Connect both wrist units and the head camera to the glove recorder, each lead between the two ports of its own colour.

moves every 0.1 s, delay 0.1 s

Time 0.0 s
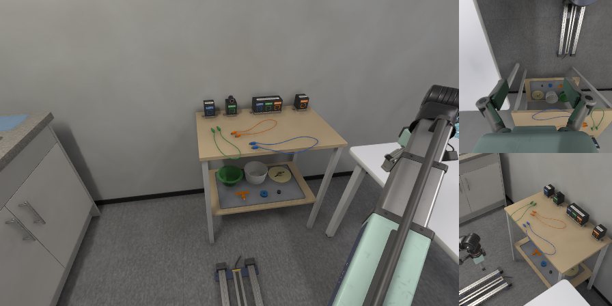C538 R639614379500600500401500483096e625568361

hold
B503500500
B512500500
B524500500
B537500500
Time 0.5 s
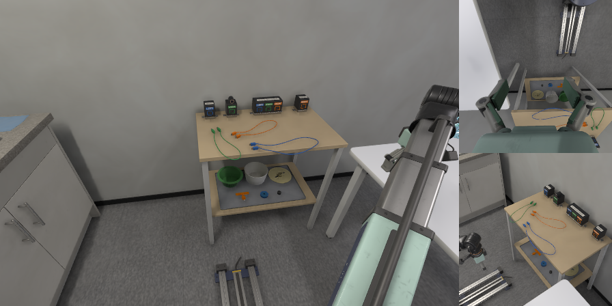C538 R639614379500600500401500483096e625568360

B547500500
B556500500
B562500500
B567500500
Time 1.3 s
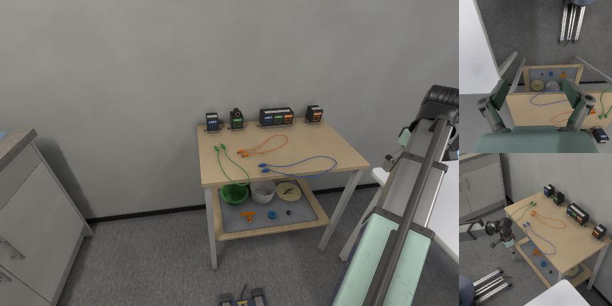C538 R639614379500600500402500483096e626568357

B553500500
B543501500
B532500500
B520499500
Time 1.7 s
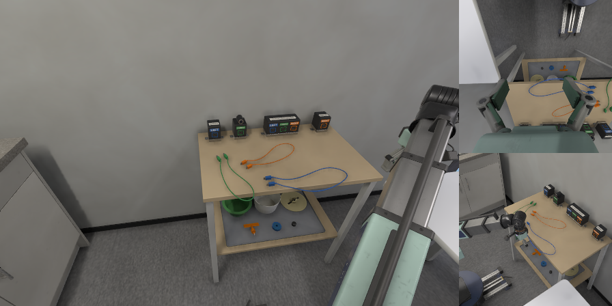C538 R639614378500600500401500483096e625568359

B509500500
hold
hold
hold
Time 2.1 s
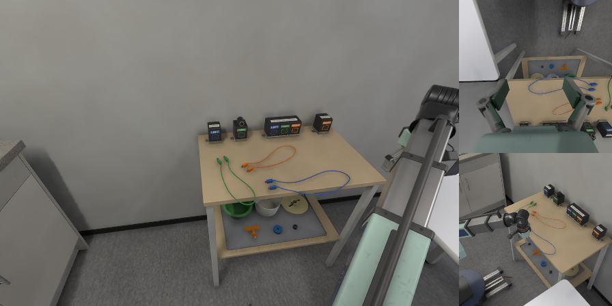C538 R639614379500600500401500483096e625568361

hold
hold
hold
R494501504500500500460
R487503509500500500460
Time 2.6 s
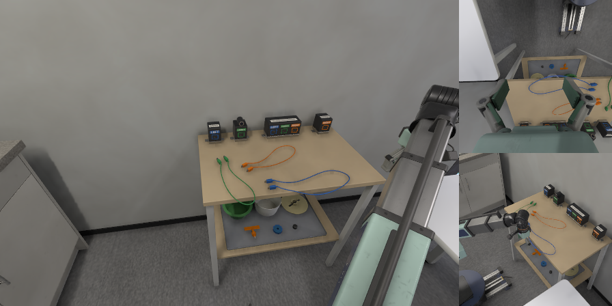C538 R639614379500600500402500483096e625568361

R475507517500498500460
R464510524500495501460
R451513532500488503460
R442515538501481505500
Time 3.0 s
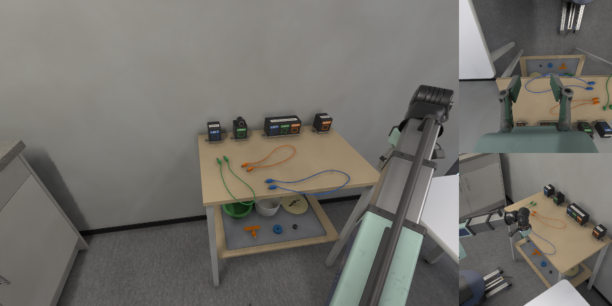C538 R633616383500600500402500481054e619569364

R438516542501474507500
R437516542501469508500
R437516542502466509500
R437517541502465509500
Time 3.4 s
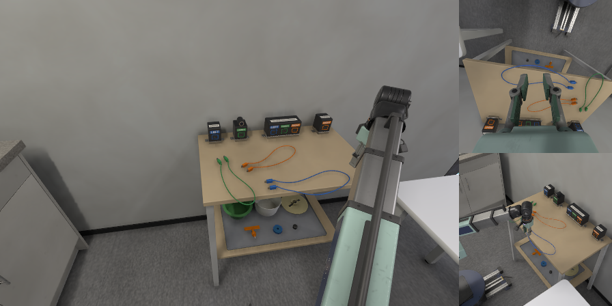C538 R613621396494600499410494457028e606574375

R437517541502465510500
R437517542502465510500
R437517542503466510500
R437517541503466510500
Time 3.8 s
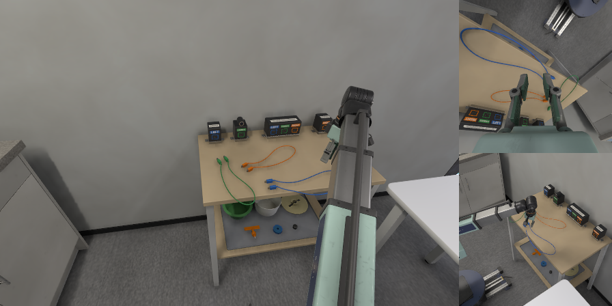C538 R592627409484599496435487425028e593579389

R437518541503466511500
R437518541503466511500
R437519541504467511500
R438519541504467511500
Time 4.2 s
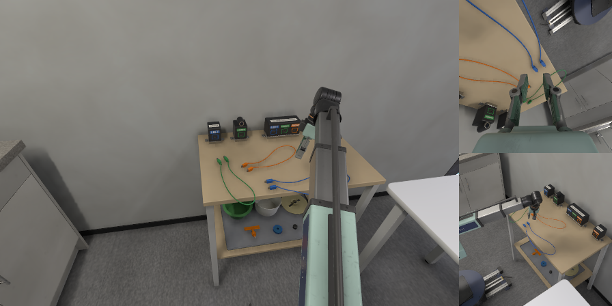C538 R571633423475596491471484406028e579585404

R438520541504467512500
R438521541504467512500
R438522541504468513500
R439523539504469513500
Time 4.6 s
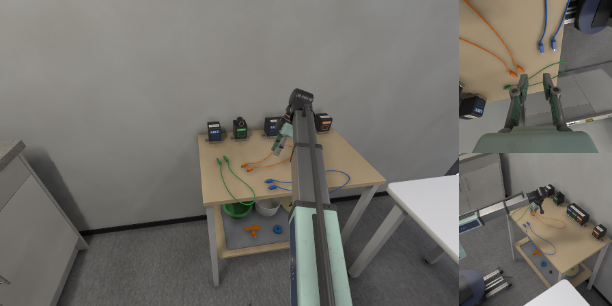C538 R550639436467593483511486402028e565592421

R443524537504471513500
R450524533504474511500
R461521525503480509500
R473518517502485507500
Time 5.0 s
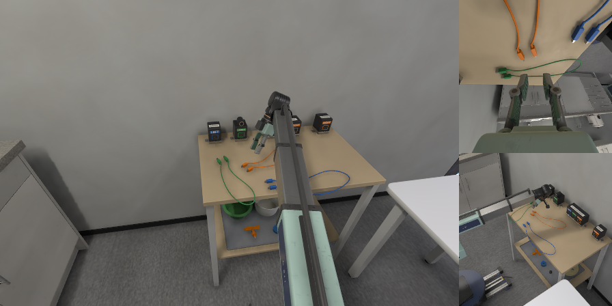C538 R531647448462589475545494411028e551600438

R485513510502491505500
R492510505501494503500
hold
R499503501
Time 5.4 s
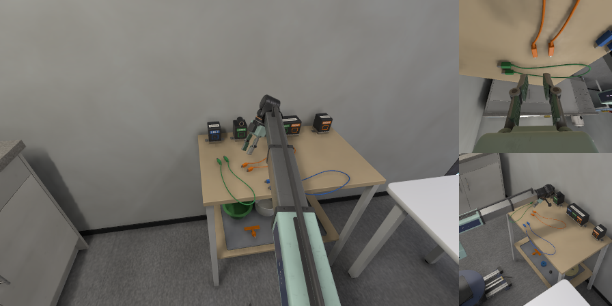C538 R523652453460587471558499418028e546606445

R500501500
hold
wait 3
R500503499500498500500
R501507499500497500500
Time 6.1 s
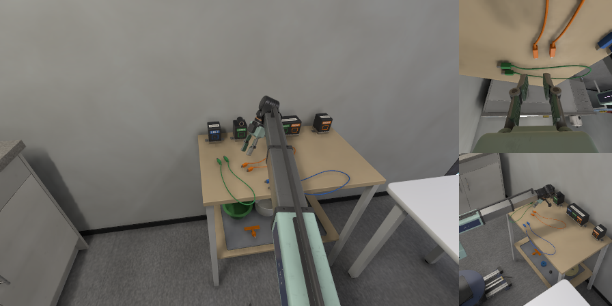C538 R523653453460587470558499419028e545607445

R501513498501496500500
R501515499501495500500
R501514499
R500511500
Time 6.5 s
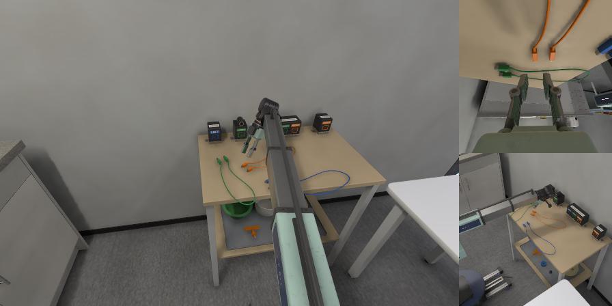C538 R523656453461587470561500421028e545609445

R500507500
hold
hold
hold
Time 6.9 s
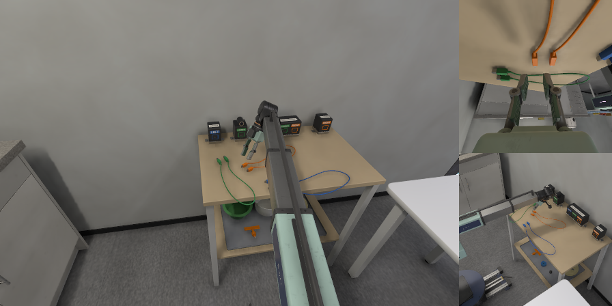C538 R523659452461587469563500422028e545612445

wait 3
R500504500
R500509499
R500518499
R500523499499500500500
R500525500
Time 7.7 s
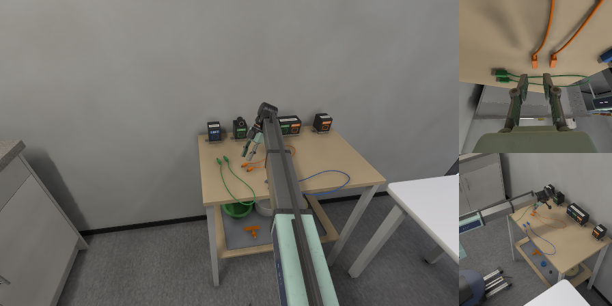C538 R523662452461587469563500422028e545614445

R500523500
R500517500
R500511500
hold
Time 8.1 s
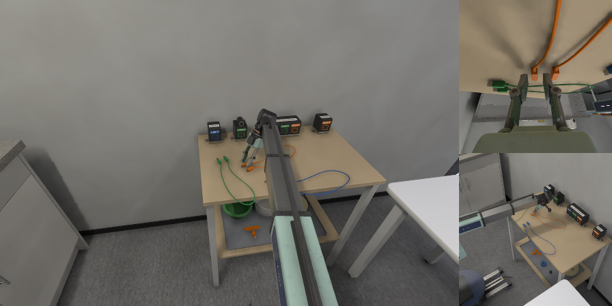C538 R523669452461587468563499422028e545621445

hold
hold
R500500500500500500472
hold
hold
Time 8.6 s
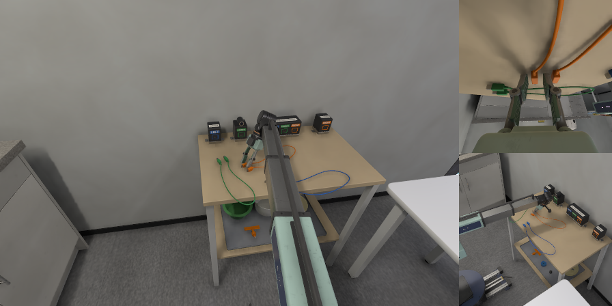C538 R523671452461587468563499422028e545622445

hold
hold
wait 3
R501496500
R502490501
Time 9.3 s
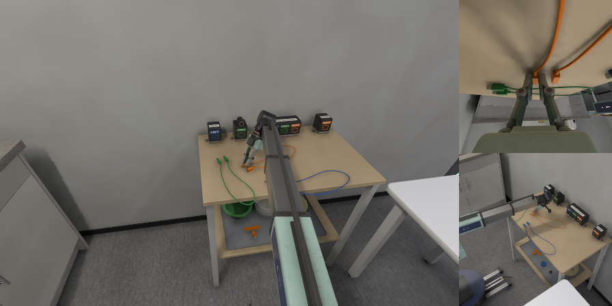C538 R523671452461587468563499422011e545622445

R507482503
R513476506500501499500
R527470511500505495500
R538468516501511489500
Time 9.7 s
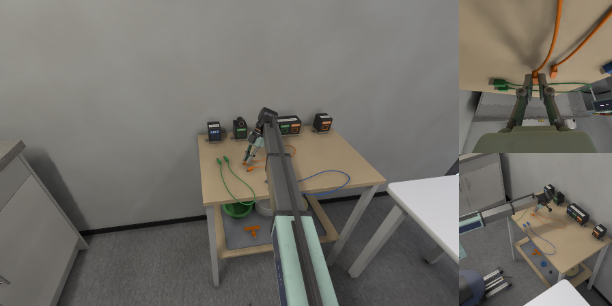C538 R525666453462587468563499422011e546618446

R545472519502518483500
R546477520503523478500
R544484519504526475500
R542487518505527474500
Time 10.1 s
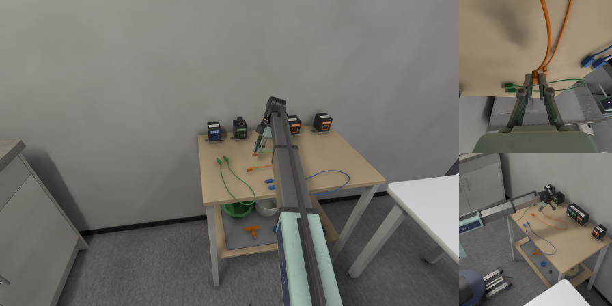C538 R538657459471593476548492413011e553607448

R541489518507527474500
R541490518508527474500
R541491518510527474500
R542491518512526474500
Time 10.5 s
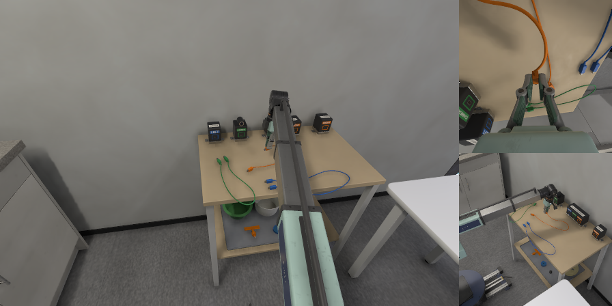C538 R552653465494599488516489402011e554600447

R543492519514526475500
R544493519515525475500
R545494520516524476500
R546494520518523476500
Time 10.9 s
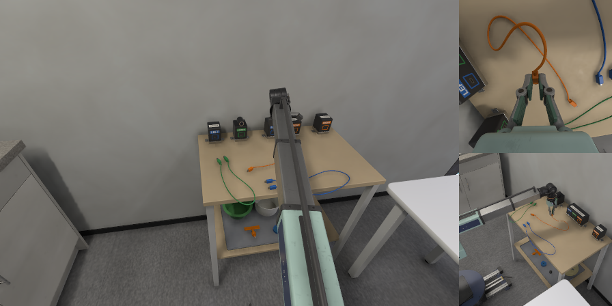C538 R566650471520598500484504401011e553598447

R547494521520521476500
R548494521522520476500
R549495522524518476500
R550495523525517477500
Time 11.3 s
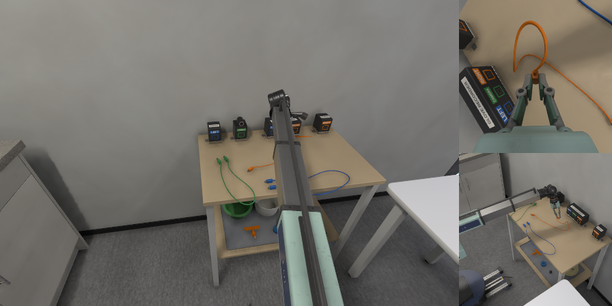C538 R582648478547587512465531412011e553602447

R551496523526514477500
R552496524527512478500
R554497525529508478500
R555498526530505479500
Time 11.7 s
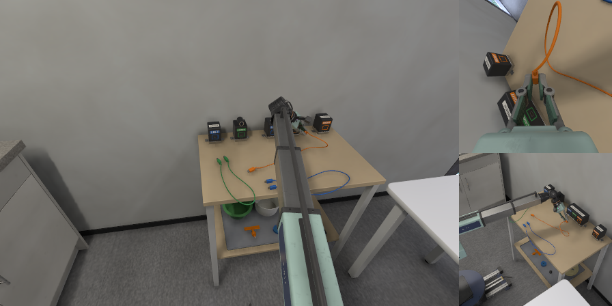C538 R598646486570567524463564433011e556610448

R556499528530502480500
R557500529530499481500
R559501531530495483500
R559503532529491484500
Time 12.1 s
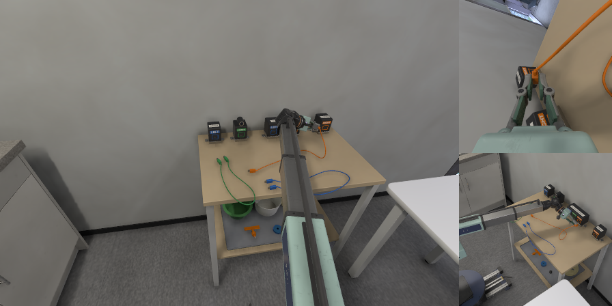C538 R617645495584538539478589461011e566624449

R556505531525489487500
R550508530521487489500
R538510525515488493500
R526510519511491495500
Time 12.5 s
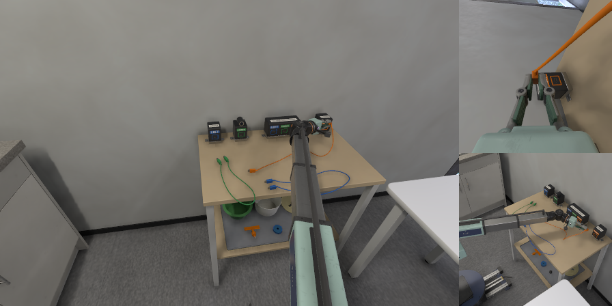C538 R635646506583510555495599489011e583639450

R514509513507494498500
R507507509504496499500
R503504505
hold
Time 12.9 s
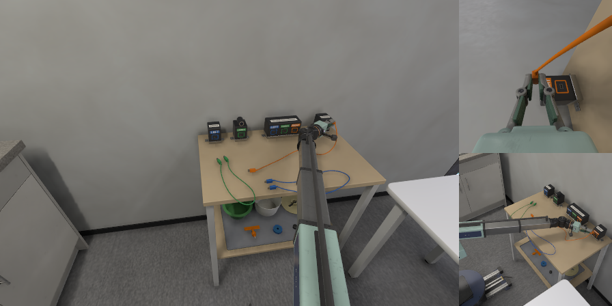C538 R642649512578501563500600499011e591646452

hold
hold
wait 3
R500508500
R500516500
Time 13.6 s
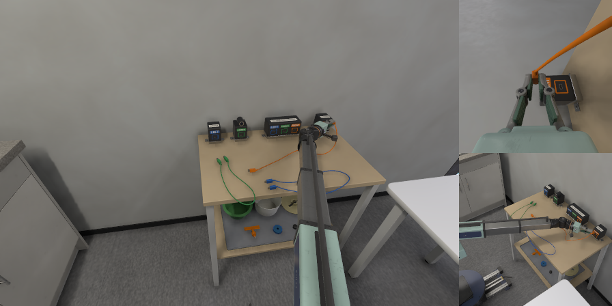C538 R642649512577500563500600499011e592647452

R500529501501500499500
R499537503
R499535506
R498529508
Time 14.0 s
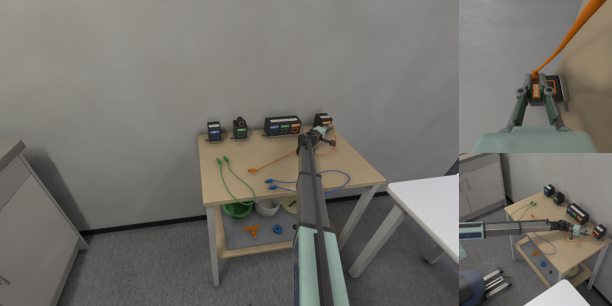C538 R642659513577499563501600500011e592654452

R498517509
R498510507
R499505505
hold
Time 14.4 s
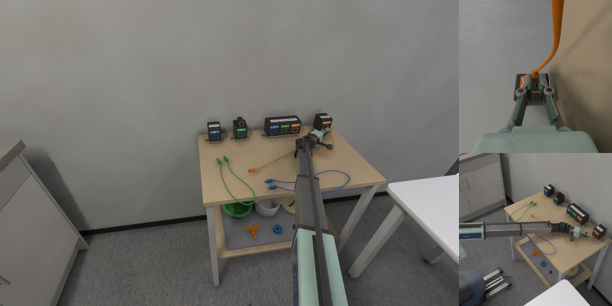C538 R641665515577499563501600500011e592661455

hold
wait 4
R499500502500499501500
R499500505
R499500507
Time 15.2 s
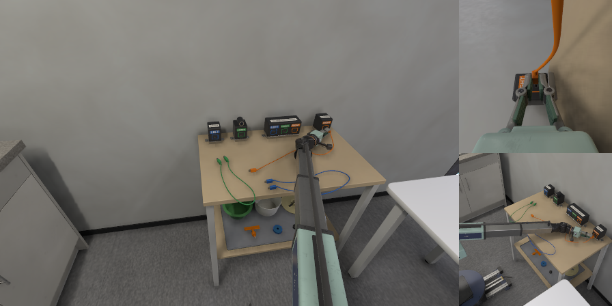C538 R641665516577499564501600500011e592661456

R499500508
R499500508
R498500508
R498500508
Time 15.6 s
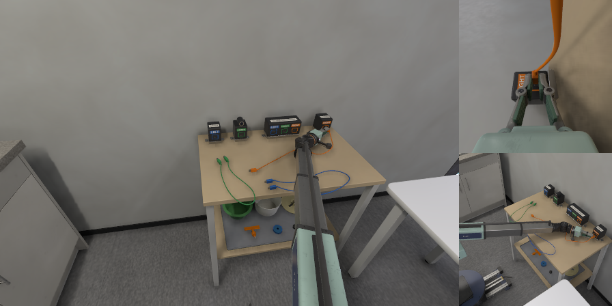C538 R641665518577500564500600500011e591661458

R498500510500499500500
R498500511
R499500513500498500500
R499500512
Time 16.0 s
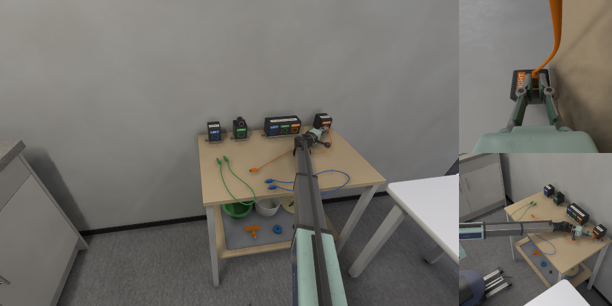C538 R640665520577500564500600500011e591661460

hold
hold
R500500504
R500500501500499500500
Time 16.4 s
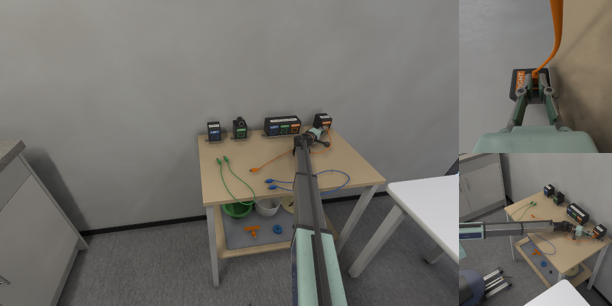C538 R640665521577500564500600500011e591661461

R500500499
R500500498
hold
hold
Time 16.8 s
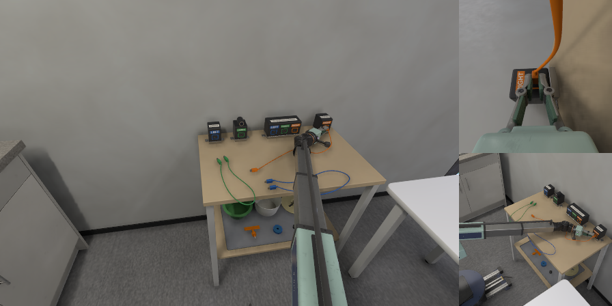C538 R640665521577500564500600500011e591661460

R499500499500500500516
hold
hold
hold
hold
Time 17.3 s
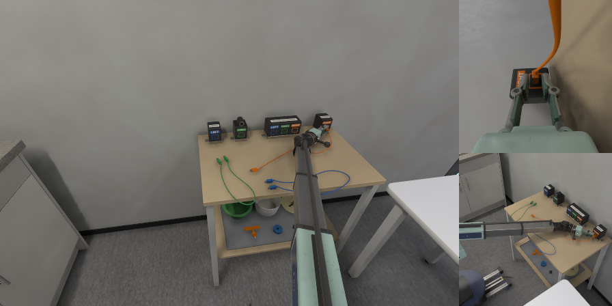C538 R640665521577500564500600500027e591661460

hold
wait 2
R495500495
R490499491
R483496486
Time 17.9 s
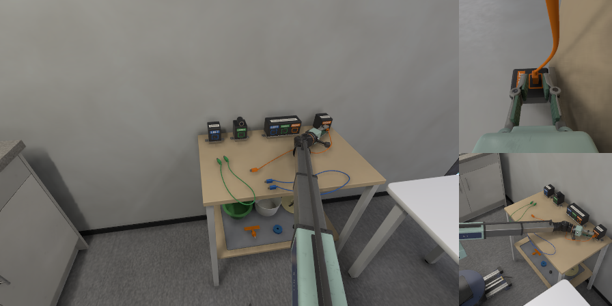C538 R640665520577500564500600500027e591661460

R480491484
R481478484
R483465486
R485460488499502501500
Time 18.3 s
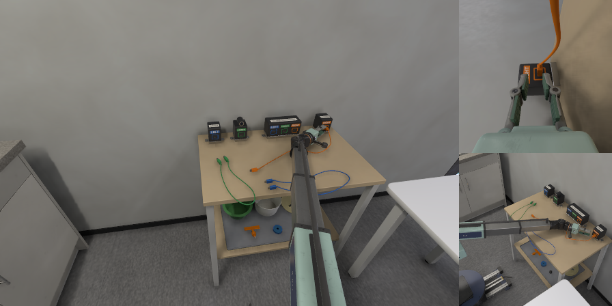C538 R634661515577500564500600500027e585659455

R482465487498504502500
R470476478494508505500
R455485467489513508500
R444492459483516512500
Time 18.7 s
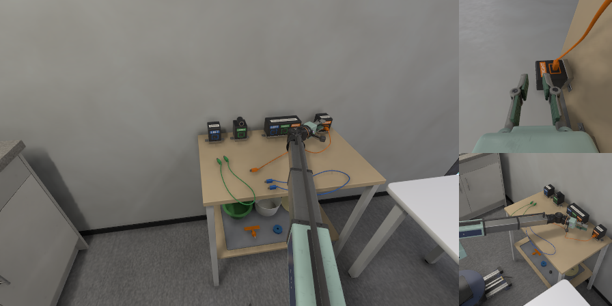C538 R627650509580505560496600496027e579647451

R439498456478516516500
R439502456475513521500
R440503456472509524500
R441504458471505526500
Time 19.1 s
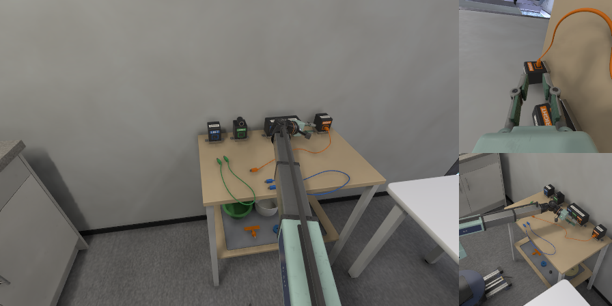C538 R607649495585532541476594475027e559632447

R442504459470500527500
R443504461471495529500
R445505462472490530500
R447505463474486531500
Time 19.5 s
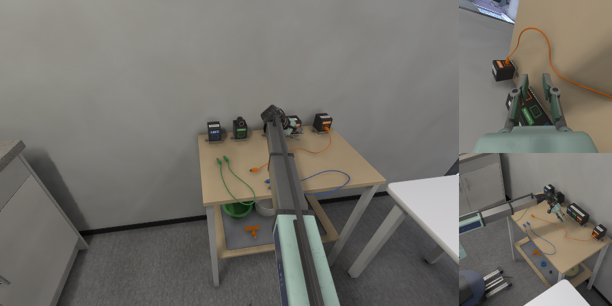C538 R588650481570567524452570447027e548616443

R447505464476483531500
R448505465478479531500
R450505466481477531500
R452505467483474531500
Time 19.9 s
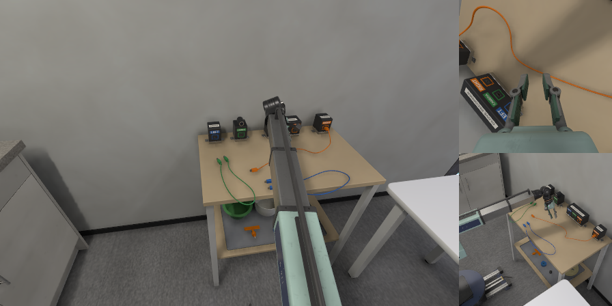C538 R571652469539591513447534422027e548604437

R453505468486472531500
R454505469488470531500
R455506470491470531500
R456507471493469531500
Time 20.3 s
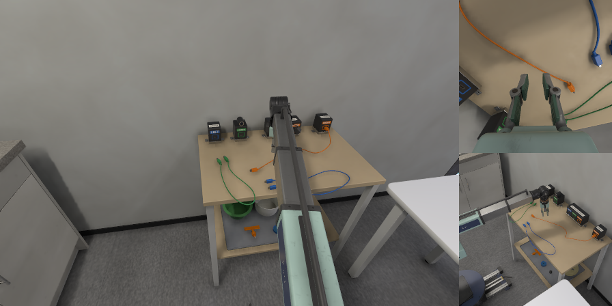C538 R555654458503600504469505405027e552601432

R458508471496469531500
R462509474498470529500
R467510477500473527500
R474510482501477522500
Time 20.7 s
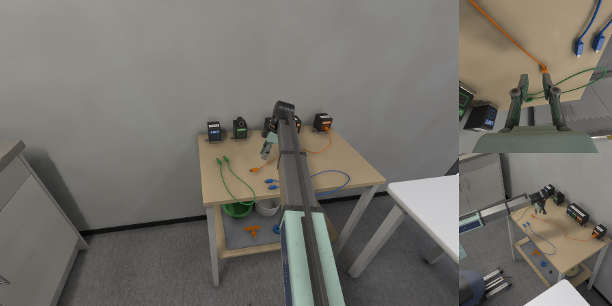C538 R542656449470595494504495400027e556605428

R481510486501482517500
R488508492501488512500
R494507495501492508500
R497505498
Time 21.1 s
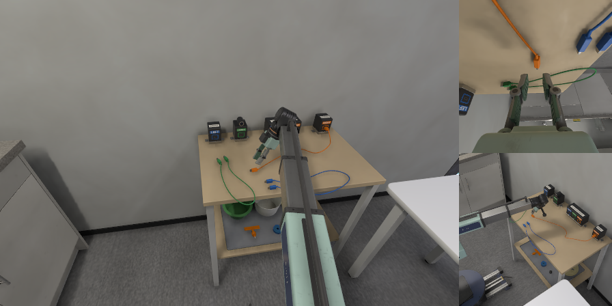C538 R535659444454588487525499403027e559611427

hold
hold
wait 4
R500502500498500500500
R500504500496501499500
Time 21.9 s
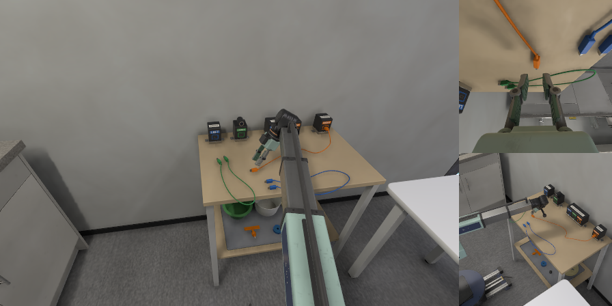C538 R535660444452587486527500404027e559613427

R499509500492502498500
R498512500488503497500
R498515499486503496500
R499515499486503496500
